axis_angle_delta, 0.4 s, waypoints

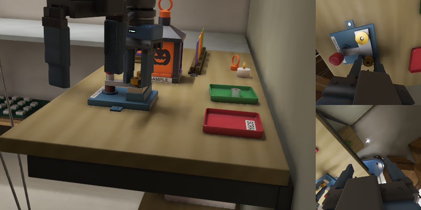R 570 -80 157, 0 0 -100, 0 -100 0, 94. L 426 227 64, 0 0 -100, 100 4 0, 37. Camera 933 -463 280, -52 80 -31, 83 56 5

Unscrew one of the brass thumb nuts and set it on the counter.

right position: 0.0 0.0 0.0
left position: 0.0 0.0 0.0; rotation: 0.00 0.00 -1.00 51.0
